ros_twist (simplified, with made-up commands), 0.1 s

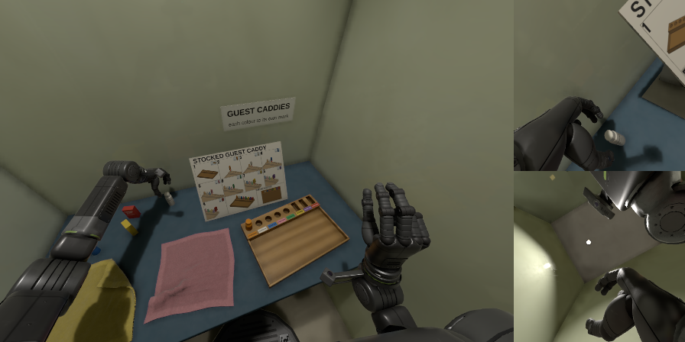R 243 -261 443, 83 -10 55, -52 23 82, 50, tips 15 14 124, 24 79 125, 6 80 125, -10 40 66, -22 39 59. L 627 316 127, -1 -1 -100, -99 15 0, 58, tips 15 -10 124, 24 -83 125, 6 -83 126, -10 -40 66, -22 -39 59. Base. Head -9 43. Camera 72 -12 689, 73 -11 -68, -15 -99 0

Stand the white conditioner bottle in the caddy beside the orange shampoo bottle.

right_twist: {linear: {x: 0.004, y: -0.002, z: -0.001}, angular: {x: 0.00, y: 0.00, z: 0.00}}
right_gripper: {position: 0.050}
right_thumb: {thumb_x: 0.000, thumb_y: 0.000, thumb_z: 0.000}
right_index: {index_x: 0.000, index_y: 0.000, index_z: 0.000}
right_middle: {middle_x: 0.000, middle_y: 0.000, middle_z: 0.000}
right_ring: {ring_x: 0.000, ring_y: 0.000, ring_z: 0.000}
right_little: {little_x: 0.000, little_y: 0.000, little_z: 0.000}
left_twist: {linear: {x: 0.014, y: 0.006, z: -0.001}, angular: {x: 0.01, y: -0.02, z: 0.05}}
left_gripper: {position: 0.058}
left_thumb: {thumb_x: 0.000, thumb_y: 0.000, thumb_z: 0.000}
left_index: {index_x: 0.000, index_y: 0.000, index_z: 0.000}
left_middle: {middle_x: 0.000, middle_y: 0.000, middle_z: 0.000}
left_ring: {ring_x: 0.000, ring_y: 0.000, ring_z: 0.000}
left_little: {little_x: 0.000, little_y: 0.000, little_z: 0.000}
cmd_vel: {linear: {x: 0.000, y: 0.000}, angular: {z: 0.00}}
head: {pan: 0.00, tilt: 0.00}
